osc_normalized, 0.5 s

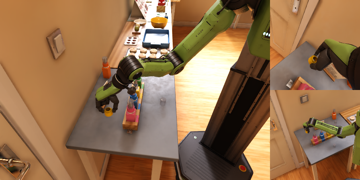R 572 -379 129, 0 0 -100, 72 -69 0, 17, tips 15 24 124, 16 67 125, 7 45 63, -10 42 56. Base. Camera 836 47 657, -54 -54 -65, -70 72 -2

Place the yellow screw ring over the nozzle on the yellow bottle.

[-0.005, -0.006, -0.001, 0.000, 0.000, -0.014, 0.96, 0.000, 0.000, 0.000, 0.000, 0.000, 0.000, 0.000, 0.000, 0.000, 0.000, 0.000, 0.000, 0.000, 0.000, -0.223]
